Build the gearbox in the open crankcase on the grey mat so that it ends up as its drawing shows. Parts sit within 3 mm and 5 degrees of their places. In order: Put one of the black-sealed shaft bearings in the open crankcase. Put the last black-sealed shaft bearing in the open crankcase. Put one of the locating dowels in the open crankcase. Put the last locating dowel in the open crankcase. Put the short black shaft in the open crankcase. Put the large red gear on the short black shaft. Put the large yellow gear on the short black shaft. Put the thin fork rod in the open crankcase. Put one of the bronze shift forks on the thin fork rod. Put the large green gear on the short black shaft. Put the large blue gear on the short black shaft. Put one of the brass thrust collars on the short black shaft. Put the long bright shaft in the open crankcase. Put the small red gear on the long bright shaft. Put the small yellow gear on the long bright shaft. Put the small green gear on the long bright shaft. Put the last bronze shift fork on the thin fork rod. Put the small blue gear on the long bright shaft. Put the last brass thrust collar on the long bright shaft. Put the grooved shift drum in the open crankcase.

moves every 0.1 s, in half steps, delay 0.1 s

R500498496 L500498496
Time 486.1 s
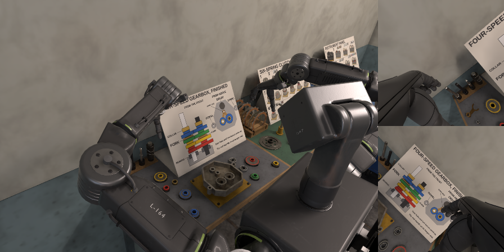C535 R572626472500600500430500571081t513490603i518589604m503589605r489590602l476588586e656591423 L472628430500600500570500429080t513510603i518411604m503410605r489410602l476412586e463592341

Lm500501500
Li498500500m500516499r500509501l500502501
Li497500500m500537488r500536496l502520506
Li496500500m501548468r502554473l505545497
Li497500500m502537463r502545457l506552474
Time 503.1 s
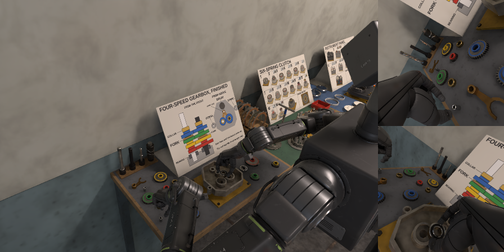C535 R538684438488597479413500550016t513520604i513559605m505538552r492534548l482534543e634642469 L485688396479597488550500413009t512476605i513446605m505463562r492466556l482467550e500642306

hold
hold
R502498498
hold
R502500498
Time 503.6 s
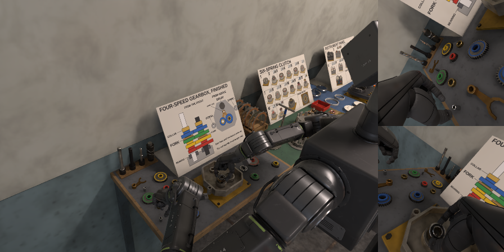C535 R537685435488597479413500550016t513520604i513559605m505538552r491535547l482535543e631644467 L485688396479597488550500413009t512476605i513446605m505463562r492466556l482467550e500642306

R502504500
R502508502
R502510502
R504512502
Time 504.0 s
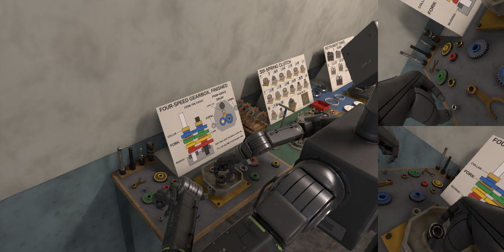C535 R537685435488597479413500550016t513520604i513559605m505538552r491535547l482535543e631645467 L485688396479597488550500413009t512476605i513446605m505463562r492466556l482467550e500642306

R502510498
R500508496
R500504498
R500502504
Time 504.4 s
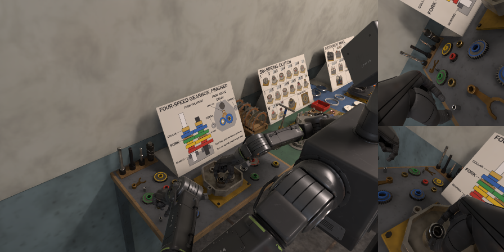C535 R537688435488597479413500550016t513520604i513559605m505538552r491535547l482535543e631646467 L485688396479597488550500413009t512476605i513446605m505463562r492466556l482467550e500642306

R504502504
R506502505
R506502499
R507502495
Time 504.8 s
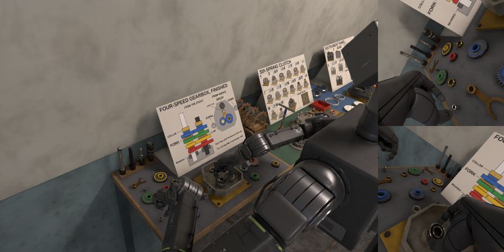C535 R537688435488597479413500550016t513520604i513558605m505538552r491535547l482535543e631646467 L485688396479597488550500413009t512476605i513446605m505463562r492466556l482467550e500642306

hold
R504502496
R502502496
hold
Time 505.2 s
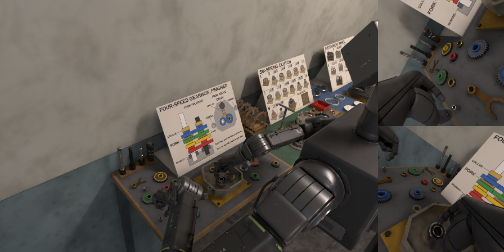C535 R537688435488597479413500550015t513521604i513559605m505538552r491535547l482535543e632646466 L485688396479597488550500413009t512476605i513446605m505463562r492466556l482467550e500642306

hold
Rt501507499i501492499
R502500498t501500500i501500500
Rt500499500i500501500
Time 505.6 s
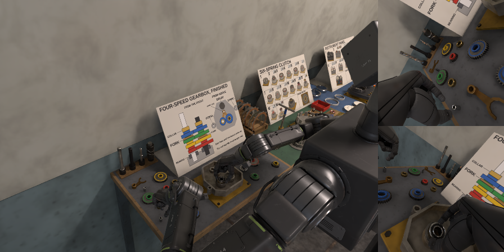C535 R537688435488597479413500550016t513520604i513559605m505538552r491535547l482535543e632646466 L485688396479597488550500413009t512476605i513446605m505463562r492466556l482467550e500642306

R504496500t500498500i500502500
R515482511500496500500t500498500i500502500e510478517
R529462529500490500500t500497500i500502500e529460529
R551450555500482500500t500495500i500504500m500499504r500500502l500498502e561440540
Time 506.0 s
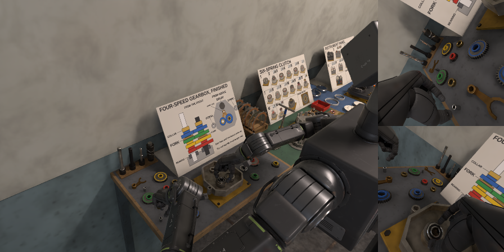C535 R538686436488597479413500549019t513518604i513562605m505538552r491535547l482535543e632645467 L485688396479597488550500413009t512476605i513446605m505463562r492466556l482467550e500642306

R569450579500476500500t500495500m500500505r500499503l500499502e587428538
R582470594500472500500m500500506r500499507l501498504e603424532
R587498599500470500500m500500505
R585530596500470500500m500500504l500500502
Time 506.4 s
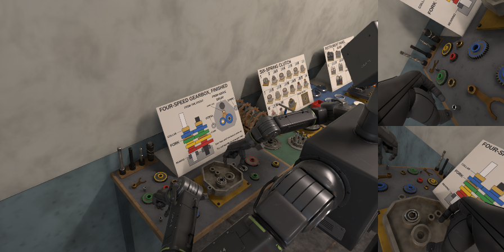C535 R550680449491597478407500536026t513513604i513566605m505537558r491534552l482533546e645634474 L485688396479597488550500413009t512476605i513446605m505463562r492466556l482467550e500642306

R578548590500472500500m500499503l500500501
R563550574500478500500i499500500m500500502r500500501l500500501
R549540555500484500500r500500501
R529524533m500500501l500500501
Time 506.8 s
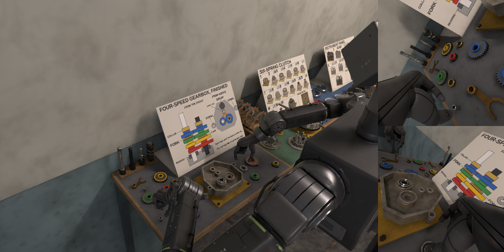C535 R563687464495597476402500521026t513513604i513566605m505537562r491534554l482533548e659626474 L485688396479597488550500413009t512476605i513446605m505463562r492466556l482467550e500642306

Rl500500501
Rl500500501
hold
Rl501500501
hold
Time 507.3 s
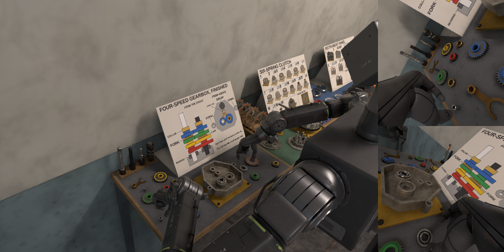C535 R565689467496597476402500518026t513513604i512566605m505537562r491534555l482533549e661625474 L485688396479597488550500413009t512476605i513446605m505463562r492466556l482467550e500642306

hold
hold
R500500496500498500500
hold
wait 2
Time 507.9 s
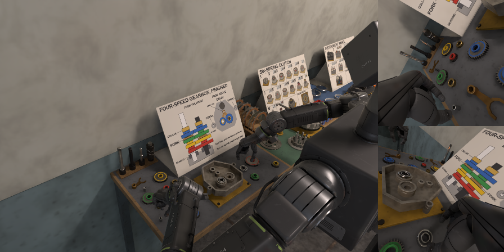C535 R565690467496597476402500517026t513513604i512566605m505537562r491534555l482533550e661625474 L485688396479597488550500413009t512476605i513446605m505463562r492466556l482467550e500642306

R503514494
R501532490
R501544486
R501546486
R501538488
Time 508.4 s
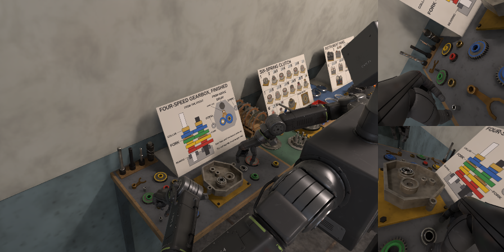C535 R565694466496597476401500517026t513513604i512566605m505537562r491534555l482533550e660627473 L485688396479597488550500413009t512476605i513446605m505463562r492466556l482467550e500642306

R501528490
hold
R500506498
hold
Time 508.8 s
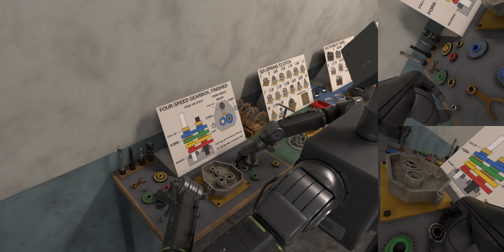C535 R565699464496597476401500517026t513513604i512566605m505537562r491534555l482533550e659630472 L485688396479597488550500413009t512476605i513446605m505463562r492466556l482467550e500642306

hold
hold
R502498498500502500500t500505500i500495500
R502498498500504500500
Ri500495500
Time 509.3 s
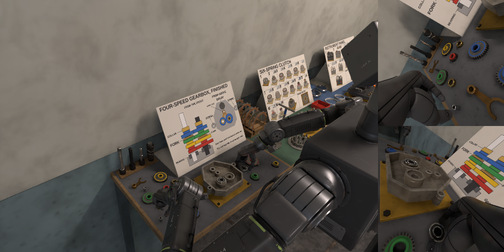C535 R565700464496597476402500518023t513515604i512564605m505537562r491534555l482533550e659630472 L485688396479597488550500413009t512476605i513446605m505463562r492466556l482467550e500642306

Rt500504500i500494500
Rt500503500i500494500
Rt500504500i500499500
Ri501495499
Rt501510498i502489497m500500498r500500498l500500498
Rt501514496i502484495m500500497
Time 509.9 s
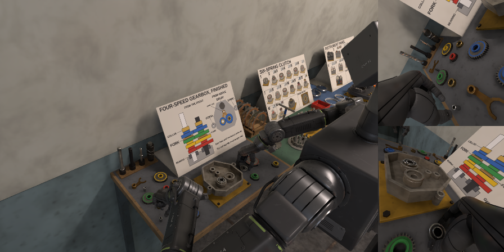C535 R565700464496597476402500519017t513518605i512560606m505537562r491534555l482533550e659631472 L485688396479597488550500413009t512476605i513446605m505463562r492466556l482467550e500642306

R500496498i502485496r500500497
R499478494t501515496i502485496m500500497l501500498
R495454489m500500497r500500498
R484430478r500500498l501501498e497476510
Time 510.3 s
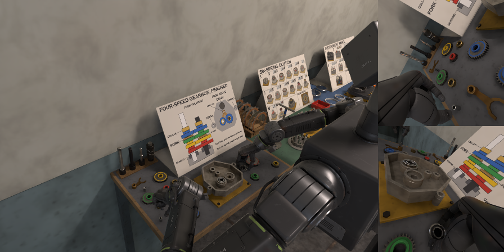C535 R565699464496597476402500519016t513519604i513558605m506537560r491534553l482533548e659630472 L485688396479597488550500413009t512476605i513446605m505463562r492466556l482467550e500642306

R471416465m500500497r500500498l500500498e485478513
R453424445e464488515
R440444428500498500500m500500498r500500498l500500498e445510511
R433472419m500500498r500501498
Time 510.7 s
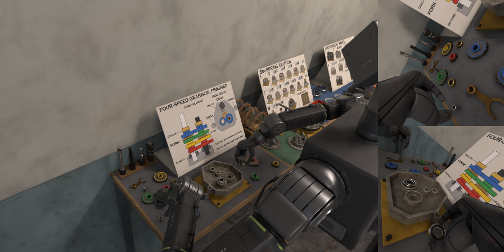C535 R561688460496597477402500519016t513519604i513558605m506537556r491534551l482534545e658627474 L485688396479597488550500413009t512476605i513446605m505463562r492466556l482467550e500642306

R433494419
R444508430500498502500
R461512448m500501499r500501498l500501499
R479508470
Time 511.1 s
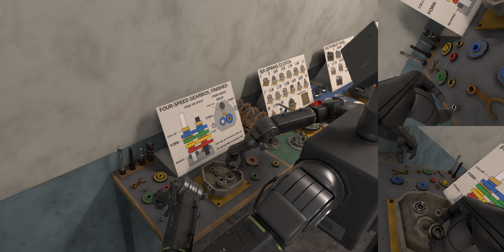C535 R550683447496597476402501518016t513519604i513558605m506537554r492535549l482534544e645633474 L485688396479597488550500413009t512476605i513446605m505463562r492466556l482467550e500642306

hold
hold
hold
hold
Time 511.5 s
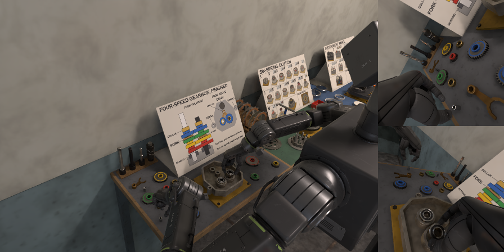C535 R546685442495597477402500518016t513519604i513558605m506538553r492535547l482535543e642635473 L485688396479597488550500413009t512476605i513446605m505463562r492466556l482467550e500642306

hold
R502498500
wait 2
R502502500 L498514502
R502508500 L494532503500502500500
R502512500 L492544503
R500514498 L492546499
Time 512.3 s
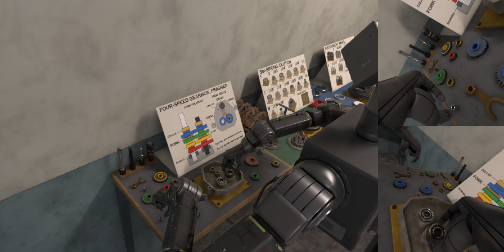C535 R546685442495597477402500518016t513519604i513558605m506538553r492535547l482535543e642635473 L485691397479597488550500413009t512476605i513446605m505463562r492466556l482467550e501643306

R500512496 L494538497
Rt503515497r500501500 L496528496
R500504498
R500502502
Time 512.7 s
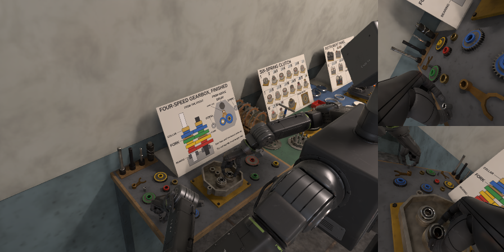C535 R545688442495597476402500518016t513519604i513558605m506538553r492536547l482535543e642636473 L483698397479597488549500413008t512476605i513446605m505463562r492466556l482467550e502645307

R502502502
R504502502
R506502501
R506502497
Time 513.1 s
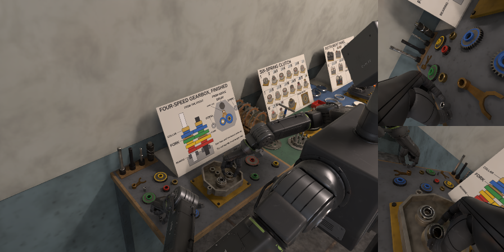C535 R545688443495597476402499518016t514519604i513557605m506538553r492536547l482535543e642636473 L483699397479597488549500413008t512476605i513446605m505463562r492466556l482467550e503645306

Rt500515496
R502502496
hold
hold
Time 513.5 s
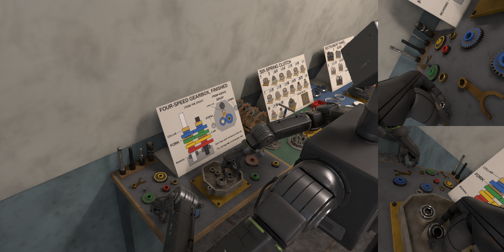C535 R546688442495597477402499518016t514519604i513558605m506538553r492536547l482535543e642636473 L483699397479597488549500413008t512476605i513446605m505463562r492466556l482467550e503645306

R502500498t500511497i501489497 L502500498500498502500t500495500i500502500
R502498498t500504499i500496499 L500500498500496502500t500493500i500504500
Rt500499500i500501500 Li500504500
R504496500 L502498500t500494500i500505500
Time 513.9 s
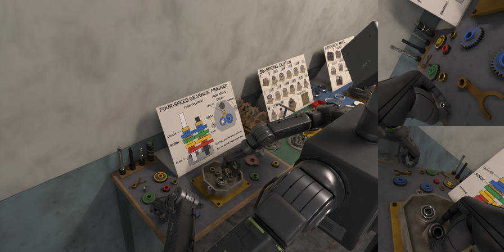C535 R546688442495597477402499518017t513519604i512558605m506538553r492536547l482535543e642636473 L483699397479597488550500414004t512473605i513447605m505463562r492466556l482467550e503646307

R513488513498500500500t501498500i501502500 Lt500494500i500505500
R525478530496500500500t500498500i500502500 Lt500498499i500502499
R547472557492500501500t500494500i500506500m500500501r500499501l500500501 Lt501495498i501505498m500500498r500500498l500500499
R563474578490500501500t499489500i500512500m500499505r500500503l501498502 Lm500500497l500500498
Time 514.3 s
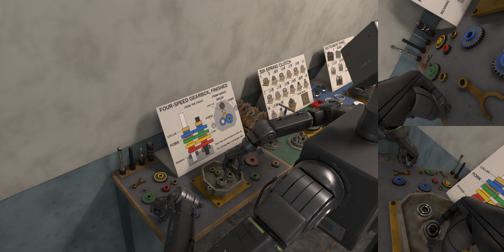C535 R548686445496597475402500518021t514517604i513562605m506538553r492536547l482535543e644635473 L483699397479597487551500414000t512469605i513450606m505463562r492466556l482467550e503646307

R576484593488500503500t499485500i500516500m500500505r500499504l500499504 Lt501493498i501506499r500500497
R579494598486500503500t499486500i500514500m500500505l500499503 Lm500500497l501500498
R577508598486500503500m500500505r500498504e567458496
R575520595488500503500i500503500r500499504l500500501e553474491 L502496500m500500498r500499498l500499498
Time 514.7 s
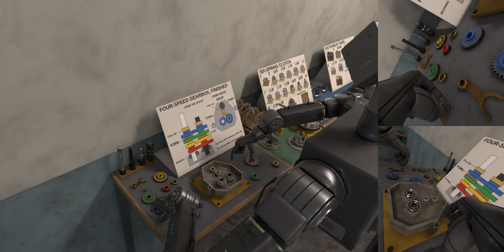C535 R561683461494594468402500517044t513501604i512578605m506537559r492535551l482533546e657627474 L483699397479597488551500414000t513468605i513450606m505463559r492466553l482467548e503646307

R574530593488500501500r500499503l500500501 L512480505
R572536587488500501500l500500501 L527462515500498500500
R560530572490500501500r500500501l500500501 L555452533500494500500
R545522552494500501500l500500501 L576452551500492500500e500536562
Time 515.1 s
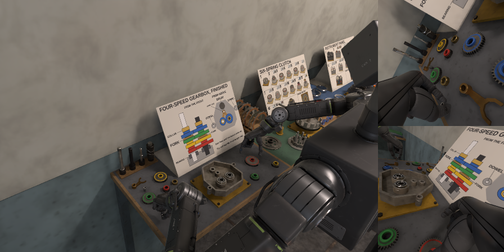C535 R573688477493592461402500517047t513498604i512580605m506537562r492534554l482533547e666624473 L486695398479597487551500414000t513468605i513450606m506463558r492465551l482466546e503646308

R525512529496500502500l501500501 L575460553502492500500e465494575
Rl501500502 L564468544e420428583
R502500502m500500501 L547478531500496498500e397376589
L537484517498496498500e404354598
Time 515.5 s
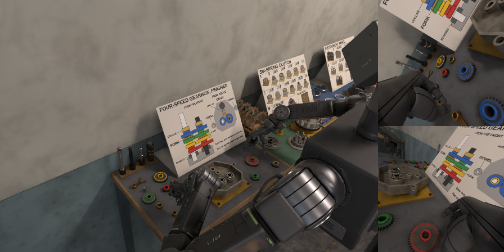C535 R577691482492590458402500517047t513498604i512580605m506537562r492534555l482533549e667625471 L498688408478597488554501416000t513468605i513450606m506463558r492465551l482466546e498646319

L533484515498494498500e428354608
L544480522498492498500e451348636
L561478536498490498500e480346671
L572476547498490500500e514350694
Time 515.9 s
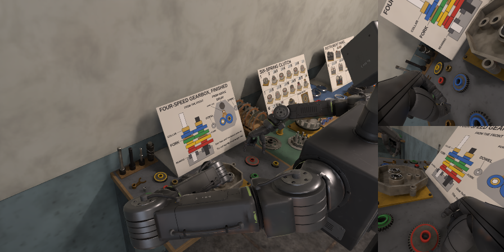C535 R577691482493590458402500517047t513498604i512580605m506537563r492534555l482533550e667625472 L506685412480597487557501418000t513468605i513450606m506463558r492465551l482466546e484622338

Re498504500 L581482554498488500500e548370697
L585488556498488500500e572404677
L576496547498490500500e570440635
L559500536498494500500e558470592
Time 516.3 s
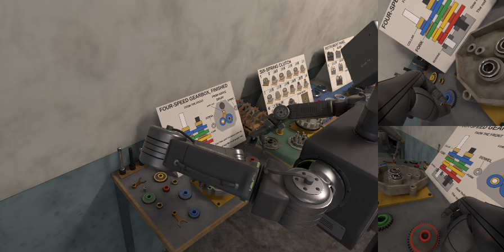C535 R577691483493590458402500517047t513498604i512580605m506537563r492534555l482533550e667625471 L520683422481597486562501422000t513468605i513450606m506463558r492465551l482466546e489599371

L533500517e536486550
L514500505
hold
hold
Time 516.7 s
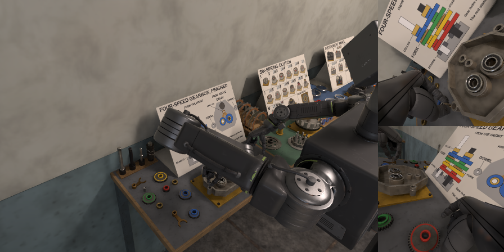C535 R577691482493590458402500517047t513498604i512580605m506537563r492534555l482533550e668625471 L526683425481597485564500423000t513468605i513450606m506463558r492465551l482466546e497595383

hold
hold
hold
Lt501495499i501507498
R498498496
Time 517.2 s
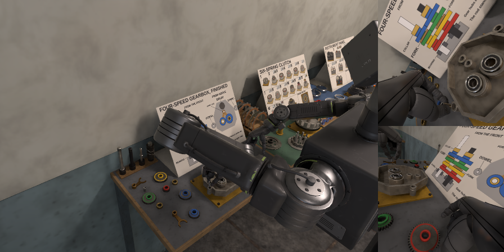C535 R577691482492590458402500517047t513498604i512580605m506537563r492534555l482533550e668625471 L526683425481597485564500423000t513468605i513450606m506463558r492465551l482466546e497595383

hold
hold
hold
L500502498511500491500e493496489
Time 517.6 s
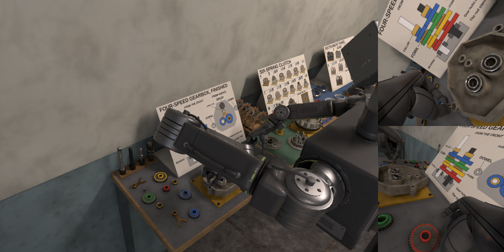C535 R577691482493590458402500517047t513498604i512580605m506537563r492534555l482533550e667625471 L526683425481597485564500423000t513469605i513451606m506463557r492465551l482466546e497595383

L498504498520500480500
L496508496527500472500
L493508491527500470500e461512440
L495510491518500480500e472516455
